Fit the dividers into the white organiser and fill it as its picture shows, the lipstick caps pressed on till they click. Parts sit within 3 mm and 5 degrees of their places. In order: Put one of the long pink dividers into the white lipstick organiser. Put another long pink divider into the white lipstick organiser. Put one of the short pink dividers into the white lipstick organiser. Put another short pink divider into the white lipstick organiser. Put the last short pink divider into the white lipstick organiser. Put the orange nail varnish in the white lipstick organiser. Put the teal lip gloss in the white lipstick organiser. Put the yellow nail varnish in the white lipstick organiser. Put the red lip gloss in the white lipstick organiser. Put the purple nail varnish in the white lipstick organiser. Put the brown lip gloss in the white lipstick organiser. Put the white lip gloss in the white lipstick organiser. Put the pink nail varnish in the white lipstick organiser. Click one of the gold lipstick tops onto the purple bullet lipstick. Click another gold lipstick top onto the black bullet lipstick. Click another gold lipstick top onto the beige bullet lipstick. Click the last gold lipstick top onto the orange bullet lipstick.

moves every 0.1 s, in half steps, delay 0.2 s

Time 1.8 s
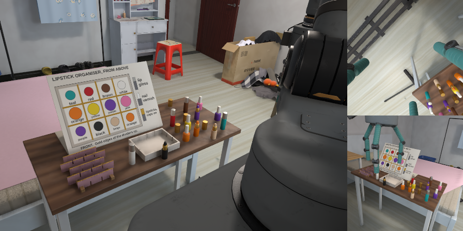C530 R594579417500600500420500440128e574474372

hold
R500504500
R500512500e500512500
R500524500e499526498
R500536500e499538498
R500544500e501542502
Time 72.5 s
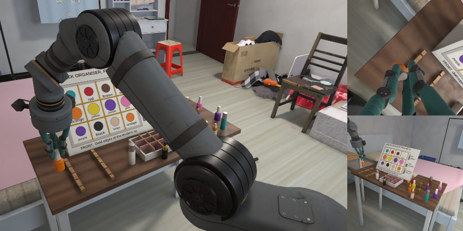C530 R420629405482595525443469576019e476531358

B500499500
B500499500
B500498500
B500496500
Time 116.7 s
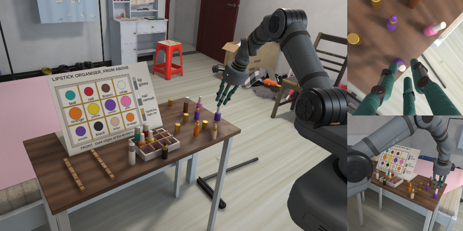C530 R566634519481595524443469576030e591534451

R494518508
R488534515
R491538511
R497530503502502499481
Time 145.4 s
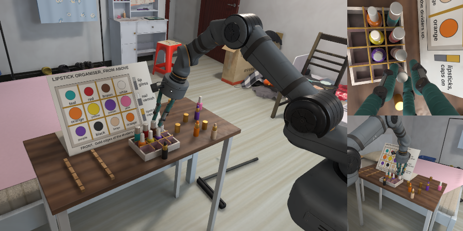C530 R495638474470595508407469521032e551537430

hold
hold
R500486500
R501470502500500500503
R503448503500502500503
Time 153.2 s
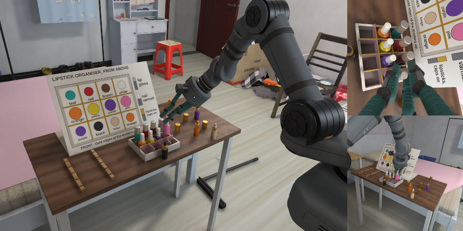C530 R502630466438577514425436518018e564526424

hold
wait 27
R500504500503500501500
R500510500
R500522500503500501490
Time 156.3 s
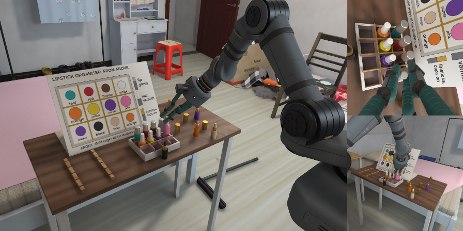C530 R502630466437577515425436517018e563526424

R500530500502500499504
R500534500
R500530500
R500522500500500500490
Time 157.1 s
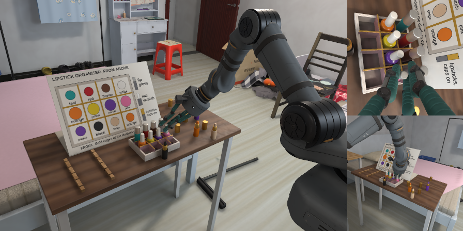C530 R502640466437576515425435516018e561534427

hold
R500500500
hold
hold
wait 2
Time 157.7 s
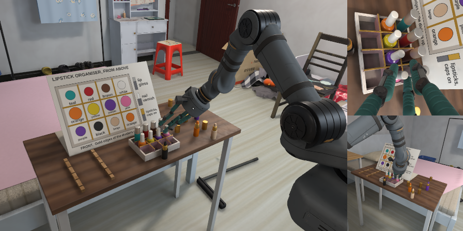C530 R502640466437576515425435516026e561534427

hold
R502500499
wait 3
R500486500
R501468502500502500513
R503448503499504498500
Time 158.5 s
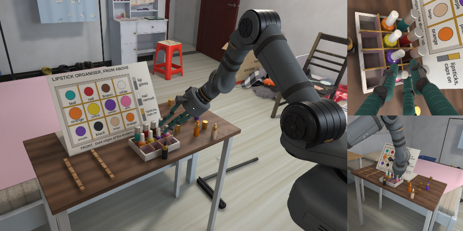C530 R502640466437576515425435517026e561533427

R506436511496508495500
R521450537493518492500
R536472564492526488500
R545490578489530487500
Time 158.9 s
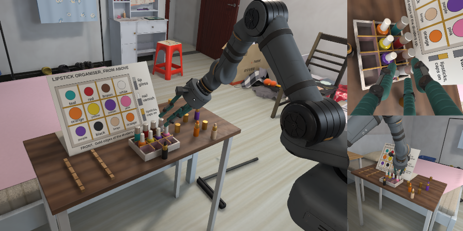C530 R503629468440578517425438521039e564524423

R547500579489530485500
R547506579489532485500
R545508580489532487500
R545514578489532487500
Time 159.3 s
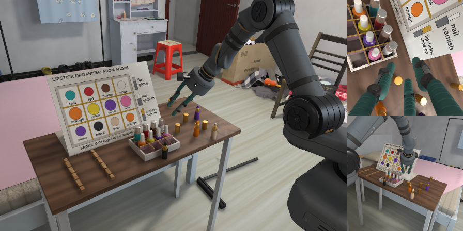C530 R514627487455586523426450545039e568524431

R546524575491532484500
R545540572492532484500
R539552561493532485500
R526556540494528487500
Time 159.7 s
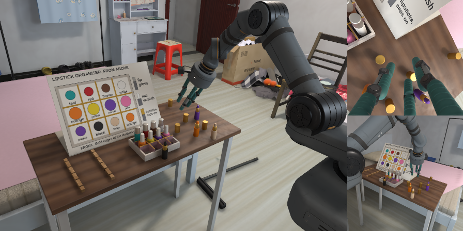C530 R524632503471592525434462565039e568534440

R513552521494522489500
R502532506
hold
R499500498
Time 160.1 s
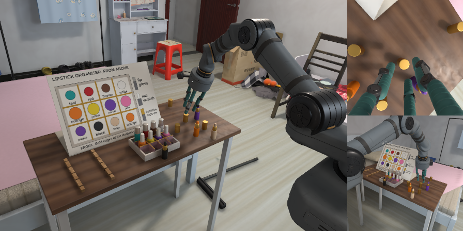C530 R528642509481595524442470576039e565544445

hold
hold
hold
hold
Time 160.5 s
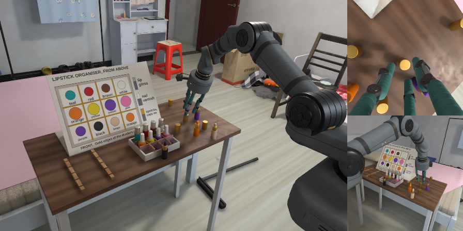C530 R528643509482595525443469576039e565544445

R498500501
hold
hold
hold
R491508509
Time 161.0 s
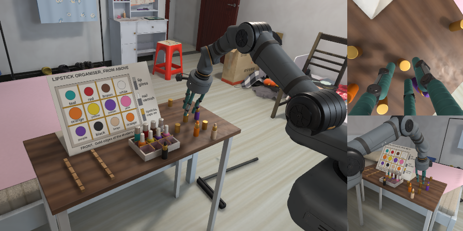C530 R527643509482595525442469576039e565544445

R484518520
R485528520
R490530514
R496526506
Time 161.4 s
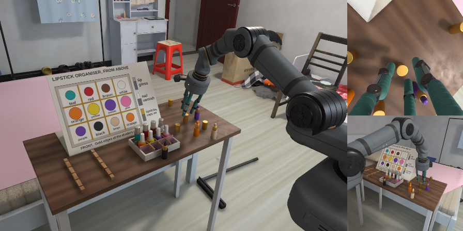C530 R525646512482595524442470576039e563550447

R498520501500502500482
R498514501
hold
hold
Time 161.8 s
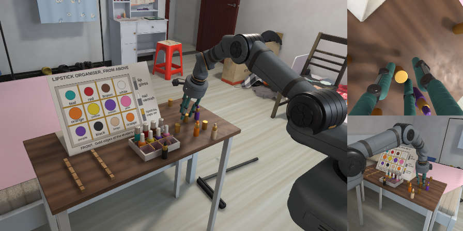C530 R524651513482595524443470577034e562554449

R500500500
hold
hold
hold
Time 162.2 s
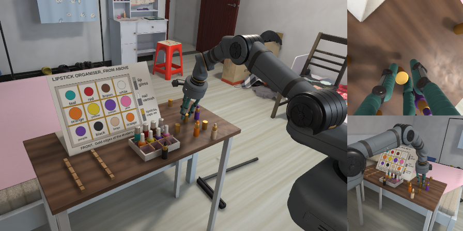C530 R524651513482595524443470576028e562554449

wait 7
R500488500
R502472499
R504452501
R507438502
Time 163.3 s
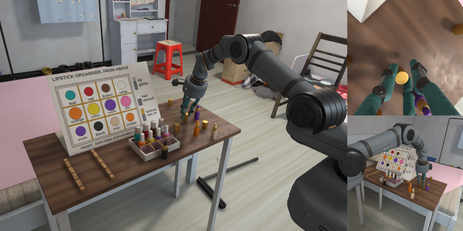C530 R524647513482595525443470576028e563552448

R518426504
R532422508
R555434513
R569456517
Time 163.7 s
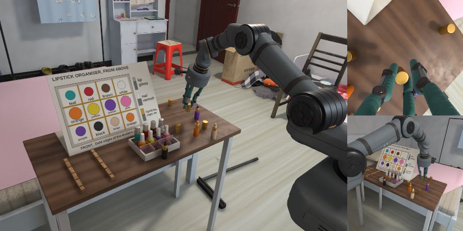C530 R528633514482595525443469576028e567543446

R560490516
R540516512
R516520505
R504508501500500500500
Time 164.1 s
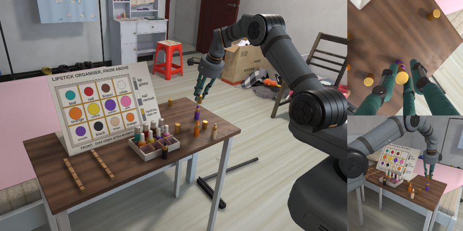C530 R541630517482595524443470576028e574539448

hold
hold
hold
hold
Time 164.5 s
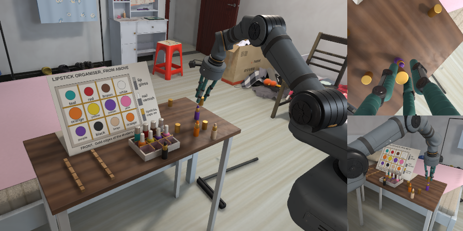C530 R541630517482595524443470576028e575539448

hold
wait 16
R500496500
R499474503
R497458505
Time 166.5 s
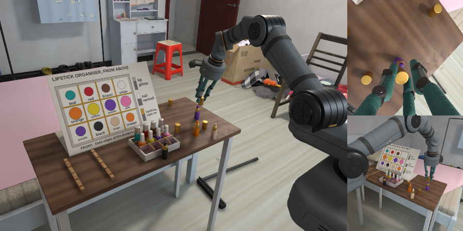C530 R541629517482595524443470576028e575539448

R491482511499500498500
R485522518
R486552515
R496558508
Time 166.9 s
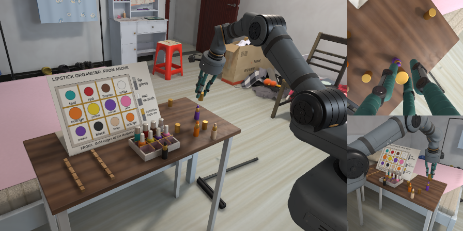C530 R538628520483596523443471577028e574542450

R501546502
R502532499
R500516500
hold
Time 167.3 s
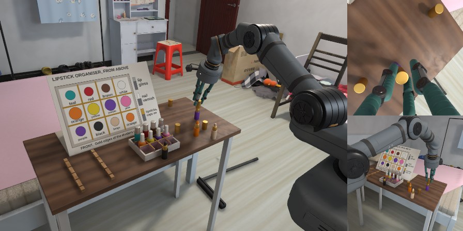C530 R538637520482595524443470577028e573547452

hold
hold
hold
R500510500
R500520500
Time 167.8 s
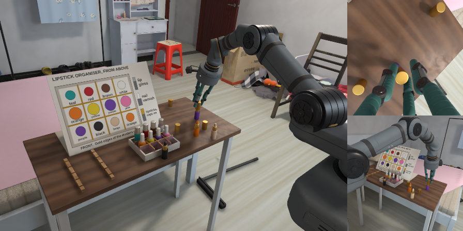C530 R538638520483595524443470576028e573547452

R500520500
R498514501
R500510500
hold
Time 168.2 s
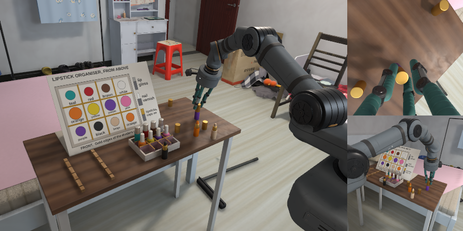C530 R538641520482595524443470576028e572548452

hold
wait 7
R500494500499498498500
R499476498
R493444492500492500500
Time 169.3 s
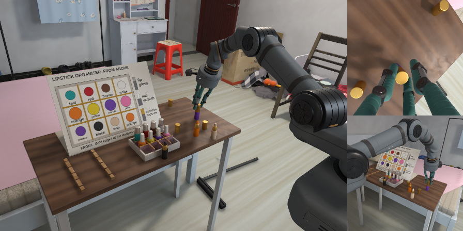C530 R538640520483596524442471576028e572548452

R485424480500486500500
R472422459500484500500
R458432438500482500500
R445448423499480498500
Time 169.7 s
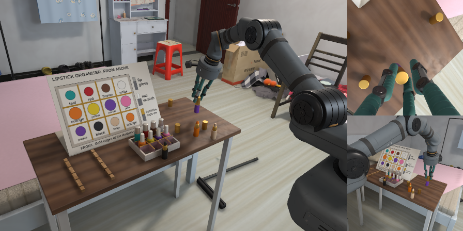C530 R534624514480595523435470570028e572539447

R443462416497480499500
R439476411497480499500
R439484411498480501500
R436490408498480501500
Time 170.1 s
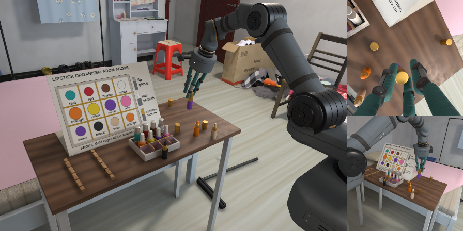C530 R523617498478595520426470561028e567528435

R436496410497480499500
R436500410499480498500
R439500411500482500500
R437498407498480501500
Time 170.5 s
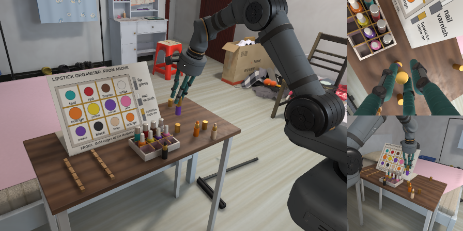C530 R507616476475595516417470547028e561523424

R438500409498480501500
R439504411500480500500
R439510411500480500500
R440524415500480500500
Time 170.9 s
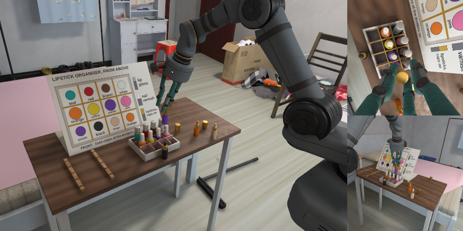C530 R494616456472595512411470534028e555520414

R447540423500482500500
R463554447498484501500
R482556472498488501500
R495536491
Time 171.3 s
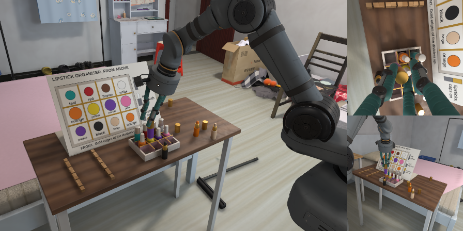C530 R484624443472596509407471524028e546523407

R500512500
hold
hold
hold
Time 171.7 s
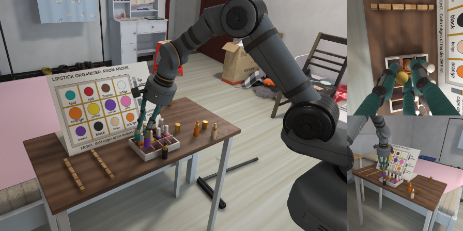C530 R484629442471596507407470522028e545525409

hold
hold
R501498502
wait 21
R502518499
R502536499503500501500
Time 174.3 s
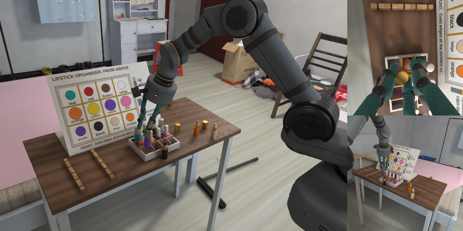C530 R484629442471596507407470522028e545525409

R500540500
R499534498
R500526500
R502520499
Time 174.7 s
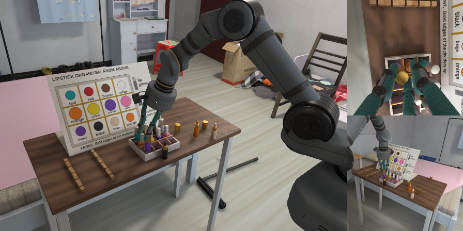C530 R484635442471595508407470521028e543528410

R500510500
R500504500500500500515
R500500500500500500508
hold
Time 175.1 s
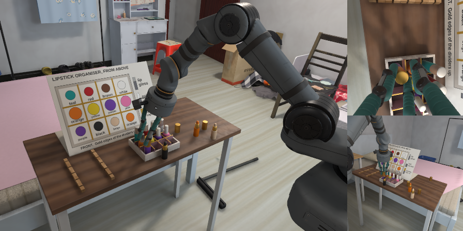C530 R484639442471595508407470521028e542529411

R500500500
hold
hold
R500486500
R500470500500500500503
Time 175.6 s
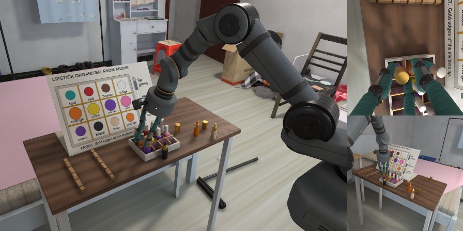C530 R484639442471595508407470521036e542529411

R503448503
R508436512501500502500
R526448540500500506500
R544472568501500508500
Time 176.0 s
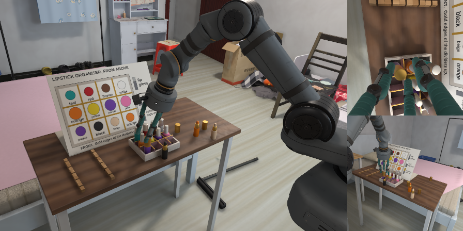C530 R484631442470595509407469521039e546524409

R554492585501500510500
R556502587502498512500
R555506583502498512500
R555508583502500512500
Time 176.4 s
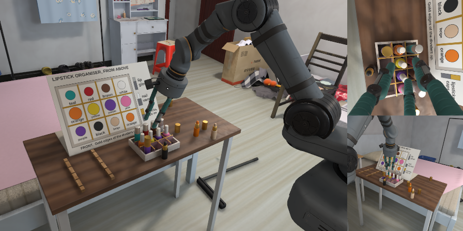C530 R495626459463592510410462520039e556522419

R555514583501500510500
R555522583501500510500
R549538577502500512500
R543552566502500512500
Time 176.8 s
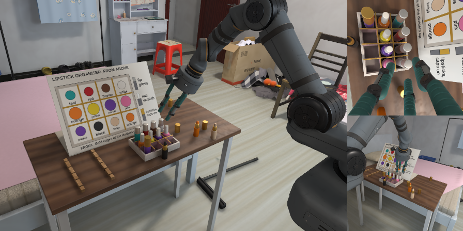C530 R507629477456589510413455520039e567526433

R529558543501500510500
R514554523503500508500
R503532508
R501512502
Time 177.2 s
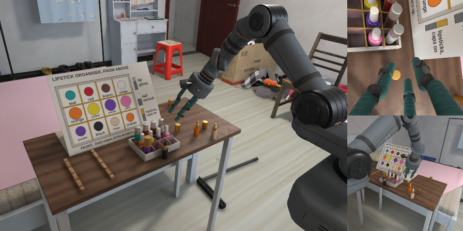C530 R514639487450586511416449520039e572534444

R500500500
hold
hold
hold
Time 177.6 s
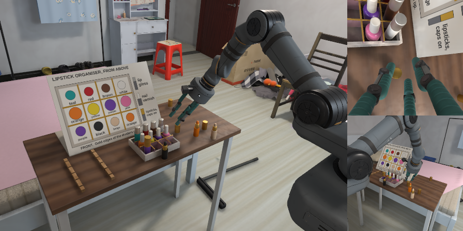C530 R514642488449585511417448519039e571535445

R499500498
R499500496
hold
hold
hold
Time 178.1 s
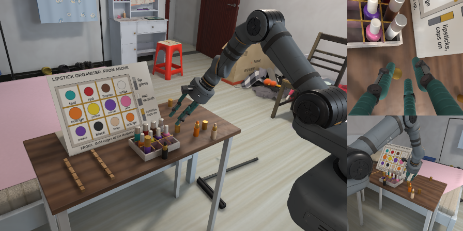C530 R514642487449585512417448519039e571535445

R500520500
R498538501
R498540501
R500530500501500502482
R500516500
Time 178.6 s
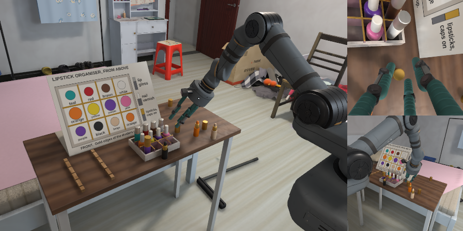C530 R514647487449585511417448519039e570539447

R500506500
hold
hold
R500502500
